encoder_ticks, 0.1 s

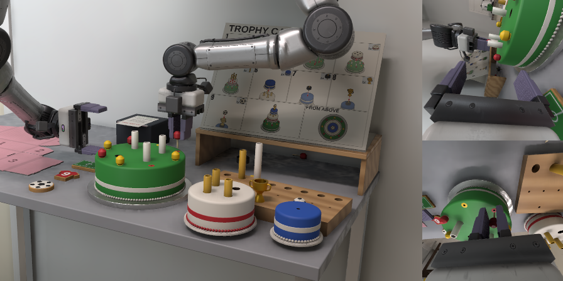R joints -33 22 -54 118 -15 -82 -83, 28 -78 128, 1 0 -100, -64 -77 -1, 17. L joints -3 21 -40 68 103 -96 -37, 149 96 110, -64 -77 0, 0 0 -100, 94. Torso joints 608. Base. Camera -1219 235 465, 92 -29 -26, -29 -96 4
1673,2298,1439,3394,1876,1120,1107,17,2019,2288,1588,2821,3221,952,1628,94,608,0,0,2048

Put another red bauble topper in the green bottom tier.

1667,2299,1432,3386,1847,1141,1120,15,2019,2288,1588,2821,3221,952,1628,94,608,0,0,2048
